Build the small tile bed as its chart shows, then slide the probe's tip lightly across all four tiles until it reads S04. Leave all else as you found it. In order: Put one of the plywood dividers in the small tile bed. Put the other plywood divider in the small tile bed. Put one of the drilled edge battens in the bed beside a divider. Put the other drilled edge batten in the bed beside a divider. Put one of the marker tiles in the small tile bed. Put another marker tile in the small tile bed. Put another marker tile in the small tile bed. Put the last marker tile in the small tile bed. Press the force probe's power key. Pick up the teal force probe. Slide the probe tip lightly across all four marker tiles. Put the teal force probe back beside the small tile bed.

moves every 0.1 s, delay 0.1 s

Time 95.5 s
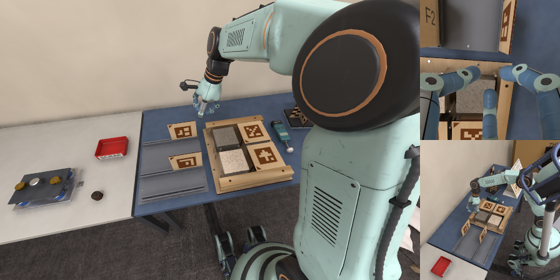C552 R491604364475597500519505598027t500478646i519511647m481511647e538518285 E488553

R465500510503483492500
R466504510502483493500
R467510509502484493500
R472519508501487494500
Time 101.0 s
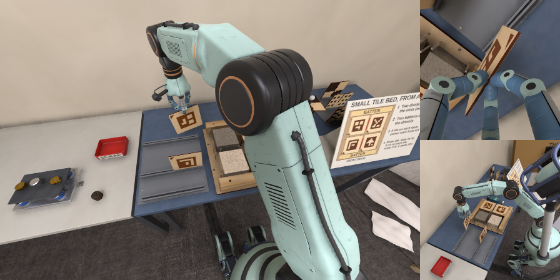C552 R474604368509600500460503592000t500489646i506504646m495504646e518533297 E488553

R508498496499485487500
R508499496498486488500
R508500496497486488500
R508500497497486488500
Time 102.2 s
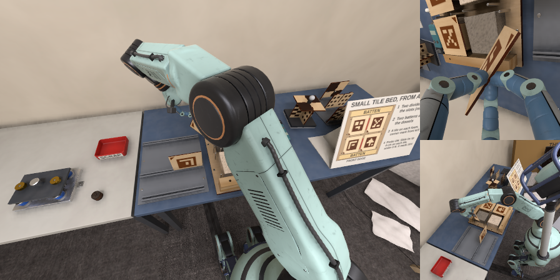C552 R486603364558581505427550547000t500489646i506504646m495504646e508539297 E488553

R509504497492489487500
R509505496491489487500
R509505496491489487500
R509505497490489487500
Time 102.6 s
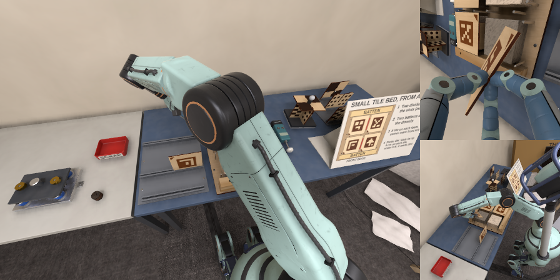C552 R490605362572570507432568528000t500489646i506504646m495504646e505542297 E488553

R510507497490490487500
R511509497490491487500
R512513497489492487500
R513518497489493487500
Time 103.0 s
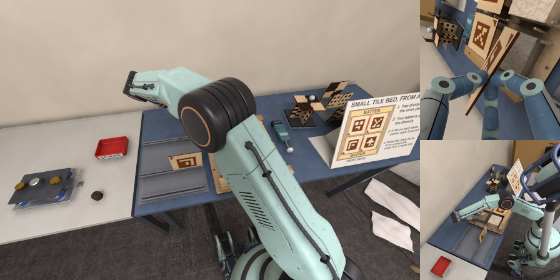C552 R495608361582556509443582506000t500489646i506504646m495504646e503544298 E488553

R515525499491494490500
R516529500494496493500
R513527501497498496500
R509521501498499498500
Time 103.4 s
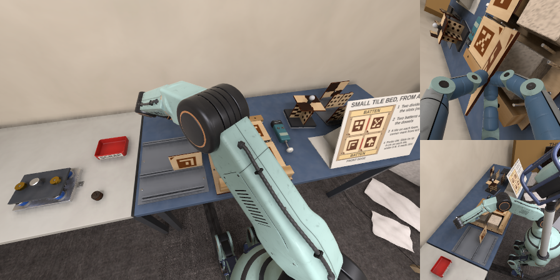C552 R502618361589545509455589492000t500489646i506504646m495504646e502549301 E488553

R505512501
hold
hold
hold
R501504500501500498500t500512494i487492491m512491491
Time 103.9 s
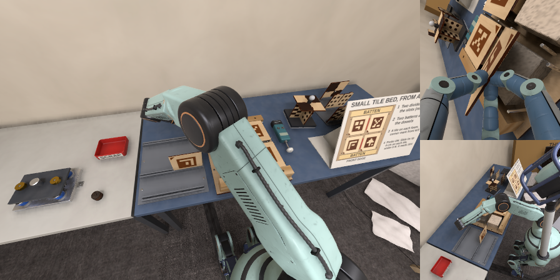C552 R504623361589545509456589491000t500489646i506504646m495504646e502551302 E488553

R503508501502500496500t500511494i488492492m511492492
R505511502501499495500i488493492
R505512502501499496500t500510495i489493493m510493493
R504512501501500499500
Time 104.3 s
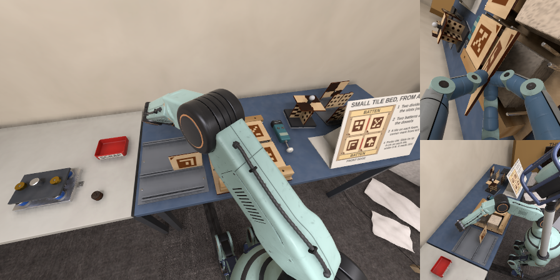C552 R505625362591540510460591492001t500489647i506504646m495504646e501554303 E488553

R501512500500501502500
R498512499500501504500t500509495i490493493m510493493
R496512499500500505500
R495512499500500506500i490493494
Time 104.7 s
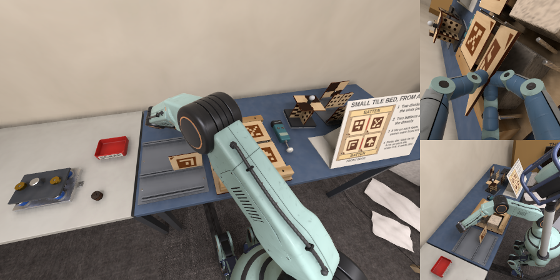C552 R506631362590541510459591493001t500489646i506504646m495504646e500556304 E488553

R496512500500500506500t500509496m509493494
R497511500500500506500
R498510500500501506500
R499509500501501505500i490493493
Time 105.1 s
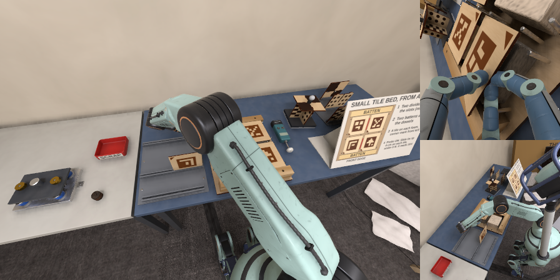C552 R504636361587549510452587493001t500489646i506505646m494505646e500556304 E488553

R499509500501500504500
R499508500500500504500
R500507500500500504500t500507497i492493494m508493494
R500505500t500505498i494494496m505494496
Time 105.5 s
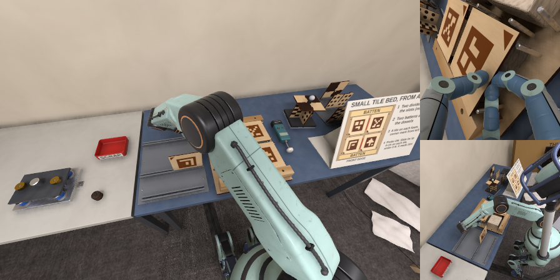C552 R503640361584554510447584494002t500490646i506506647m494506647e501556305 E488553

hold
R500502500
hold
hold
Rt500503499i497496497m502495497
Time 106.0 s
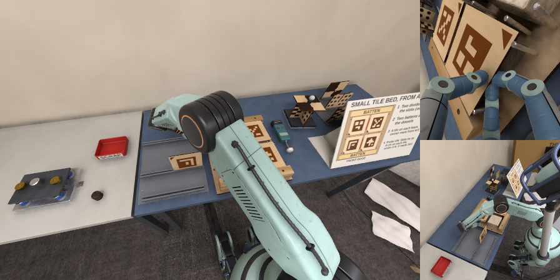C552 R503641361583555510445583494003t500489646i507507647m494507647e501555305 E488553

R499502500t500498500i503499499m496499499
R495502499t500494500i508502499m492501499
R493499499t500495500i508502500m492502500
R493492499t500497500m493502501
R494485498m497501500
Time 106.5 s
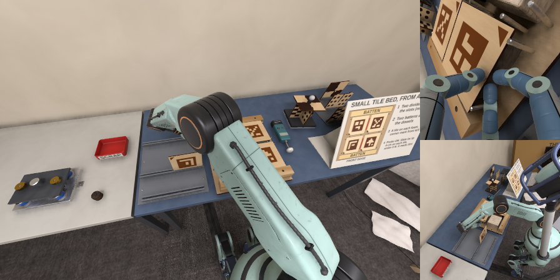C552 R501641361583555510445583494013t500484646i512507646m488507646e500556304 E488553

R496480499m499500500
R498480500
R499487500
hold
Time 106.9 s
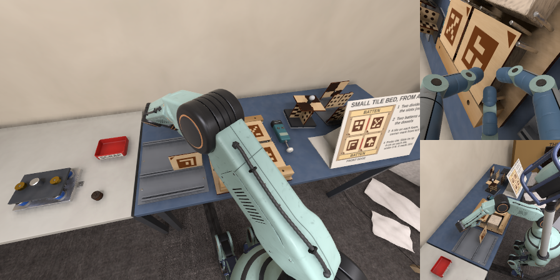C552 R499634361582556510445583494018t500482647i515509647m485508646e501553303 E488553

Rt500501500
hold
R500498500t500495500i504502500m496503500
R499490498500500501500t500495500
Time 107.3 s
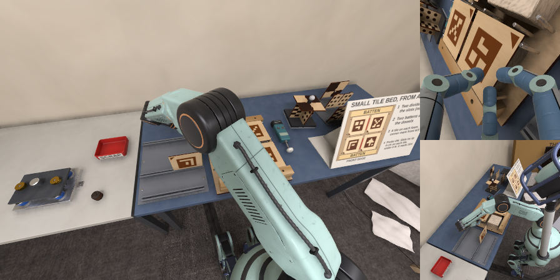C552 R499632361583556510445583494018t500483647i515509647m485508646e501552302 E488553

R498481496501501502500
R496475493503503504500
R494474491506505507500
R493476489508508510500
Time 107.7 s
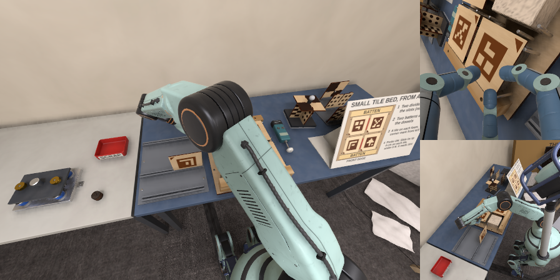C552 R498624358580559509441580499027t500478647i519511647m481511646e503547300 E488553

R493480488509509512500
R493484489509510513500
R493487489508511513500
R493490490508512513500
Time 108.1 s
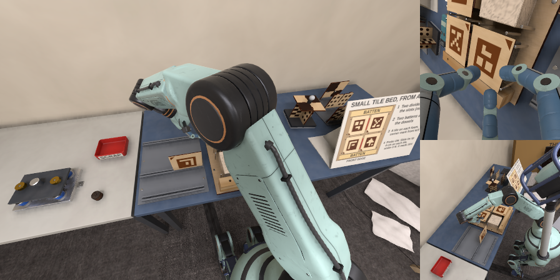C552 R494616354570571508428568518028t500478647i519511647m481511646e508537294 E488553

R493491490508512512500
R494491489507512512500
R494491489507512513500
R494491490506513513500
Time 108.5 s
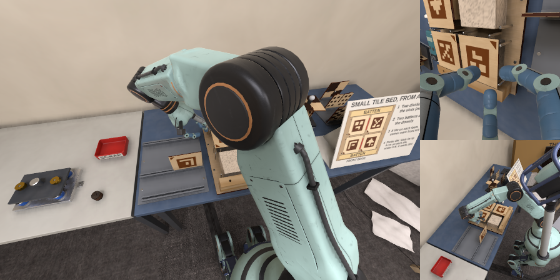C552 R491613349557582506423550538028t500478647i519511647m481511646e513530289 E488553

R493491490505513512500
R493491490505513512500
R494492490505513513500
R494492490504514513500
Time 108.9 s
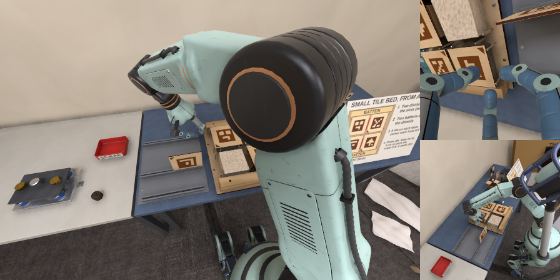C552 R488609344542591504424532557028t500478647i519511647m481511646e519523285 E488553

R494492490503514512500
R494493490502514512500
R494493489502514512500
R494493490502515512500
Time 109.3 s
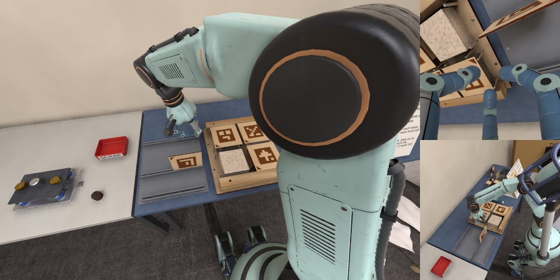C552 R485607340525597502434516573028t500478647i519511647m481511646e526518280 E488553

R494494490501515512500
R494494490500515512500
R494495490499514512500
R494497490499515512500
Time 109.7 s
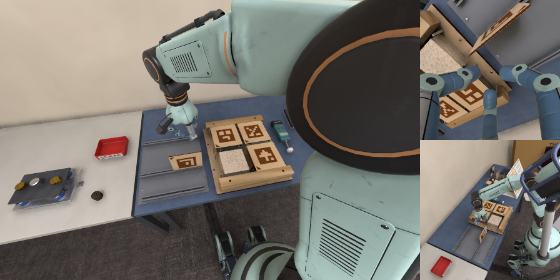C552 R482604335508600499450505587028t500478647i519511647m481511646e532514275 E488553

R494498490498515511500
R494503490498514511500
R495510491498513510500
R496518493498511508500
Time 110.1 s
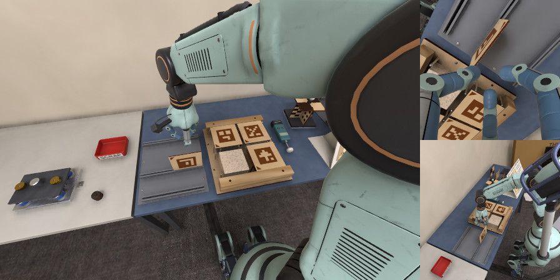C552 R478605331491600497470500595028t500478647i519511647m481511646e536511271 E488553

R496524495498508506500
R498525497498504504500
R499522498499502502500
R500513499
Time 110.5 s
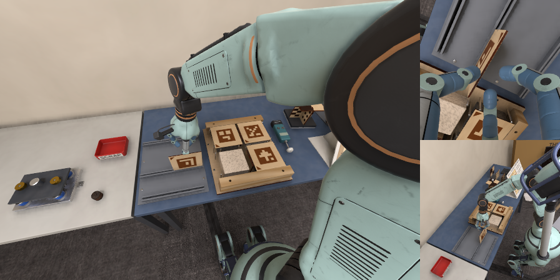C552 R477614329483599496480501598028t500478647i519511647m481511646e537512271 E488553

hold
hold
hold
R500506500
R500512500
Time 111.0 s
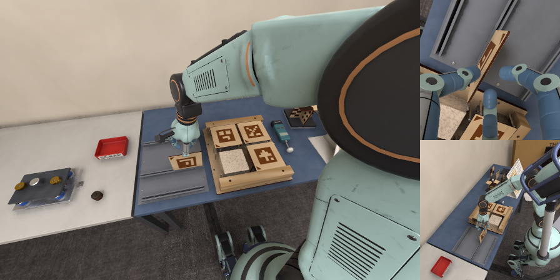C552 R477616328483598496480501598028t500478647i519511647m481511646e536512272 E488553

R500515500
R500515501
R500513500
R500511500
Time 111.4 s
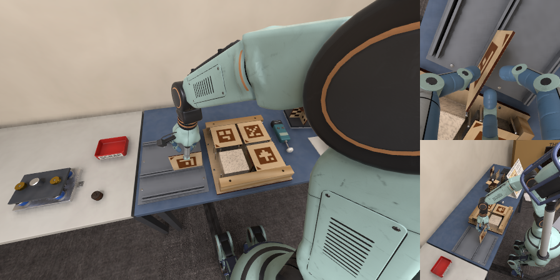C552 R477622328483598496480501598028t500478647i519511647m481511646e534513274 E488553

R500507500
hold
hold
hold
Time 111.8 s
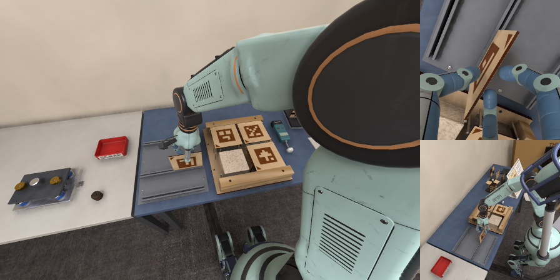C552 R477625329483598496480501598028t500478647i519511647m481511646e533514276 E488553

Rt500505500i496498500m504497500
hold
Rt500505500i496498500
Rt500505500i495497500m504498500
Rt500505500m504498500
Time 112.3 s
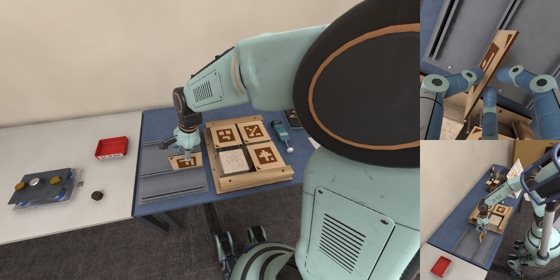C552 R477625329483598496480501598018t500483647i515509647m485509647e533514276 E488553

Rt500505500i495497500m504498500
Rt500505500i495497500m504497500
Rt500505500i495497500m504497500
Rt500500499i499499500m505497500
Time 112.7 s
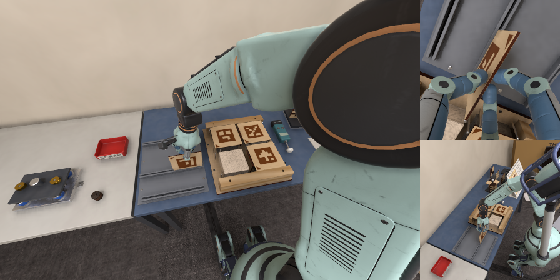C552 R477625329483598496480501598008t500489647i510506647m489506647e533514276 E488553

Rt500500499m505497499
Ri501500499m506496499
Rt500505498i496497498m503498498
Rt500510496i489493494m508495495
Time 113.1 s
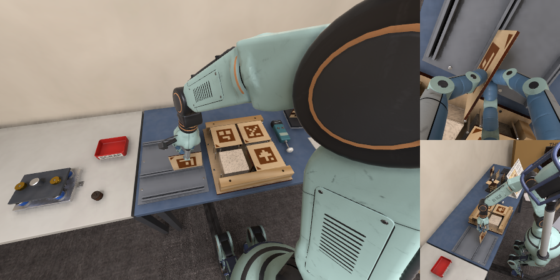C552 R477625329483598496480501598005t500487647i510506647m493505647e533514276 E488553

Rt500514493i484490491m512491491
R500497500t500515492i485490490m514490489
R500491500m514489490
R500485500i485490490m513490490
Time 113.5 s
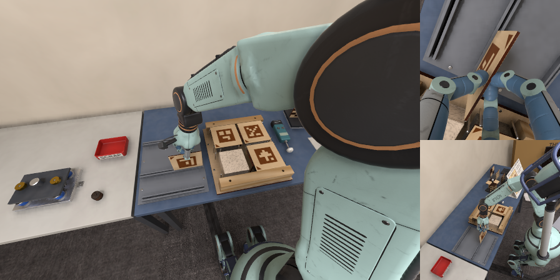C552 R477624328483598496480501598001t500490647i506505646m494505646e534514275 E488553

R500483499t500513493
R500483499
R500484500m515491490
R500489501
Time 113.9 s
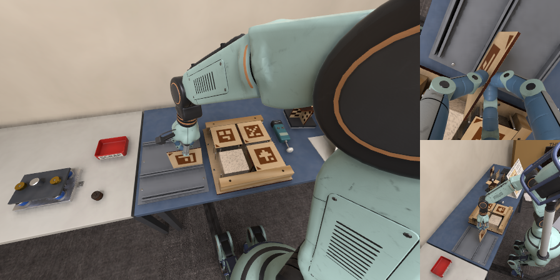C552 R477617328483598496480501598000t500490647i505504646m494504646e536512273 E488553

R500496500
R500499500
hold
hold
R502490500500499499500
